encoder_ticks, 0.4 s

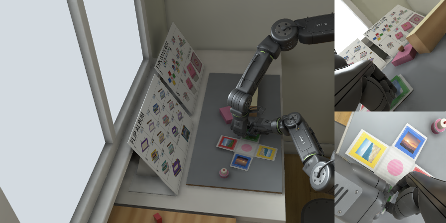R joints 84 2 -122 67 94 -69 -4, 484 -50 811, -23 -72 -66, 25 61 -75, 1, tips 9 36 101, 12 63 107, 6 37 58, -8 35 50, -18 33 47. L joints 25 17 -75 98 -29 -59 73, 459 -60 782, 40 -12 -91, -87 27 -42, 0, tips 17 -37 67, 14 -42 105, 5 -36 62, -8 -34 56, -19 -32 50. Torso joints 743. Base. Camera 391 1156 1901, 26 -73 -63, -96 -25 -10
3001,2074,657,2805,3113,1260,2000,1,9,36,101,12,63,107,6,37,58,-8,35,50,-18,33,47,2335,2241,1199,3165,1722,1372,2875,0,17,-37,67,14,-42,105,5,-36,62,-8,-34,56,-19,-32,50,743,0,0,2048

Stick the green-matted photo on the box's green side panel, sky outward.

3015,2080,663,2822,3118,1251,2006,15,15,16,105,14,46,102,5,37,62,-8,35,53,-18,33,50,2336,2242,1202,3153,1732,1380,2878,0,18,-38,68,15,-35,103,5,-37,63,-9,-34,56,-18,-32,51,743,0,0,2048
